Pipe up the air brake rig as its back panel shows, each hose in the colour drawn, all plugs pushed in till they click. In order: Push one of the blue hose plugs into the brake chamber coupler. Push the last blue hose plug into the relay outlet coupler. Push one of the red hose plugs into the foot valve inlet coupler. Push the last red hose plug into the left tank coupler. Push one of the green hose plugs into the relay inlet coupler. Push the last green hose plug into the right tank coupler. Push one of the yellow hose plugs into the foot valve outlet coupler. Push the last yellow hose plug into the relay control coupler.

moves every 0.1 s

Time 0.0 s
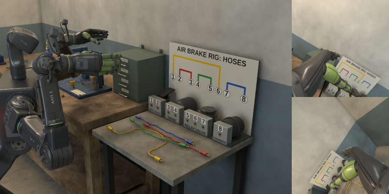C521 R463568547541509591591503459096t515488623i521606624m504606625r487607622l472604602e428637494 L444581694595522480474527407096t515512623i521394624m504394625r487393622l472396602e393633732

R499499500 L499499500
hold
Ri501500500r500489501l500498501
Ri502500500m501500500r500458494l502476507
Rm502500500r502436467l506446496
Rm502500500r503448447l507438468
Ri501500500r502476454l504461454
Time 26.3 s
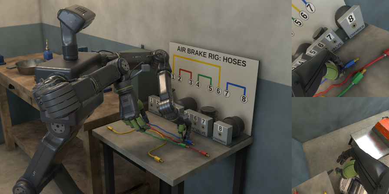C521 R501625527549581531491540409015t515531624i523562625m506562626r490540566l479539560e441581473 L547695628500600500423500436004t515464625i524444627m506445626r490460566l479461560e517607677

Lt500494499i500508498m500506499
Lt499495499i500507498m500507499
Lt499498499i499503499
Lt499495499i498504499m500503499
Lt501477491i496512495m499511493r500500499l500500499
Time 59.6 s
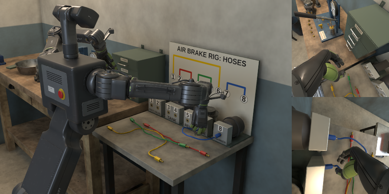C521 R564680630479581555506557418019t515530624i523564625m506565625r490540566l479539559e542609558 L458625700560580497550460424016t515469624i523438626m506438625r490460566l479461559e378582721

R499476484499498500500i501498500m500498500
R493475488498491499500m500498500
R488478496497485498500t500501500i500499500
R485487504496483497500
R483494511495482497500
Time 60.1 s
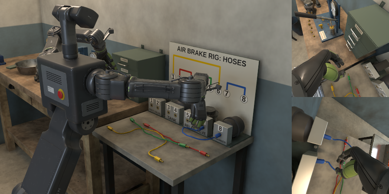C521 R558671626471584545525552419015t515532624i524562625m506562625r490540566l479539559e542605554 L457625700560580498550460424016t515469624i523438626m506438625r490460566l479461559e378582721

R482497514495482497500
R482497513496482497500
R482497513497482496500
R481497513497482496500
R481497512497482496500e501495518
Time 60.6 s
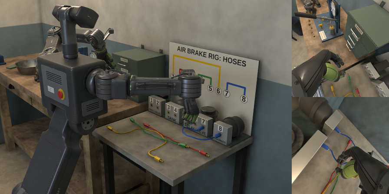C521 R549670633465589527555543429015t515532624i524562625m506562625r490540566l479539559e543603563 L457625700560580497550460424016t515469624i523438626m506438625r490460566l479461559e378582721

R482497512497482496500e500495517
R482497513498482495500e500496516
R482498513498482495500e499495518
R481496513499482495500e499496518
R480497512499483495500
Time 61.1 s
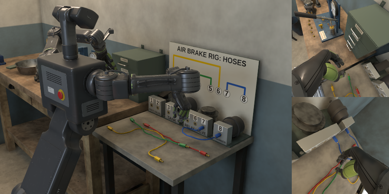C521 R539669640467594511580534451015t515532624i524562625m506562625r490540566l479539559e542601572 L457625700560580497550460423016t515469624i523438626m506438625r490460566l479461559e378583721

R481496512499483495500
R482499511499482496500
R482497512500482495500
R481497512500482495500
R481498511501482495500
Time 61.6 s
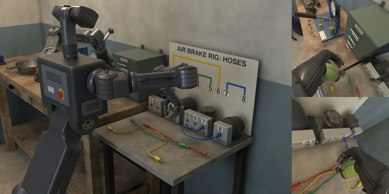C521 R530668646473596501594526477015t515532624i524562625m506562625r490540566l479539559e542599580 L457625700560580497550460424016t515469624i523438626m506438625r490460566l479461559e378582721

R482500511501482495500
R483504510501482495500
R484507510502483495500
R484510509502483495500
R485512508502482496500
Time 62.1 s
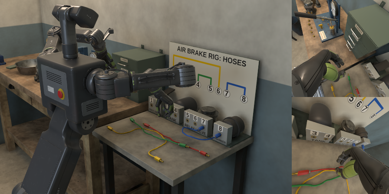C521 R521672652485599495598516514015t515532624i524562625m506562625r490540566l479539559e540600587 L457625700560580497550460424016t515469624i523438626m506438625r490460566l479461559e378582721

R485513508503482496500
R486513507503482496500
R486513507503482496500
R486514507503482496500
R485515508504482496500
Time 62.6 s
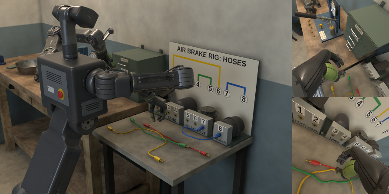C521 R514680657494600496588507547015t515532624i524562625m506562625r490540566l479539559e539604590 L457625700560580497550460424016t515469624i523438626m506438625r490460566l479461559e378582721

R485516508504483496500
R485517508504486497500e496509510
R487515507503490499500
R490510504502494499500
R494505502
